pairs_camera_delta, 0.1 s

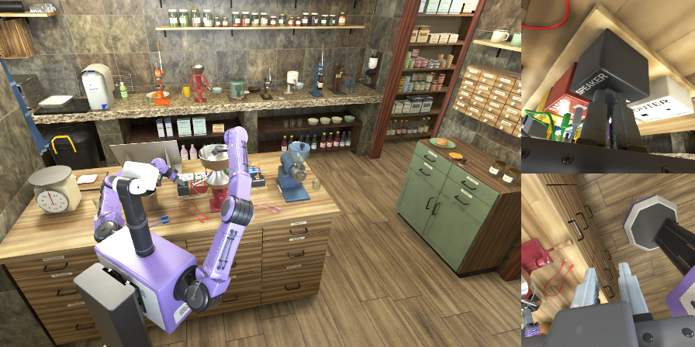R -112 32 1284, -7 84 53, 2 54 -84, 26. L -499 56 1845, 42 49 76, -68 -39 62, 11. Base. Camera 1128, 1 -85 -53

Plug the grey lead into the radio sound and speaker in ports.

R: position x=-2 y=-2 z=+5 rotation rx=-0.2 ry=+0.0 rz=-0.1 | L: position x=-5 y=+2 z=+7 rotation rx=+0.9 ry=+0.3 rz=+0.5 grip=-11 | base forward=+0 left=+0 turn_left=+0.0
